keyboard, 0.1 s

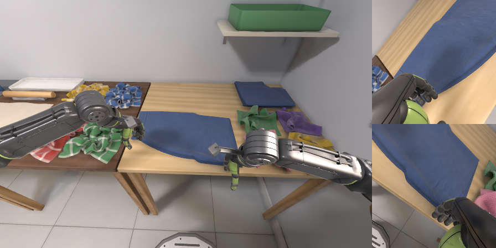R 155 487 229, -2 94 -34, 4 34 94, 70, tips 15 4 124, 21 90 125, 4 89 125, -13 89 122, -28 92 108. L -198 442 345, -8 98 -18, -39 -20 -90, 43, tips 15 -20 124, 21 -77 125, 4 -79 125, -12 -80 121, -28 -82 109. Base. Head 2 45. Camera 1307, 0 71 71, 100 0 0

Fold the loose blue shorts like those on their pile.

R> x1 L> a1 r1 w6 i1 e3 z7
